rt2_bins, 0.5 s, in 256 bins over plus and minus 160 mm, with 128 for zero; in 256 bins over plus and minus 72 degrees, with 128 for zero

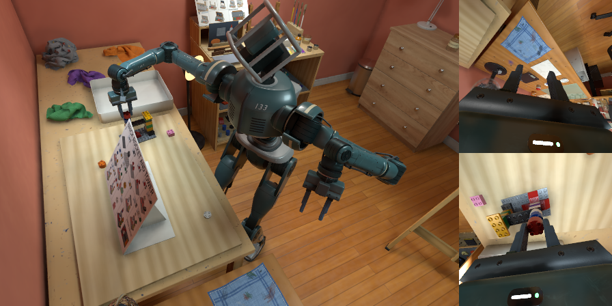R 340 -514 170, 0 0 -100, 96 -29 0, 30. L 305 413 283, 46 11 -88, -25 97 0, 50. Base. Camera 899 509 1037, -57 -42 -71, -65 76 7

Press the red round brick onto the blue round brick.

0 129 127 123 128 128 128 253 128 128 128 128 128 128 139 128 128 128
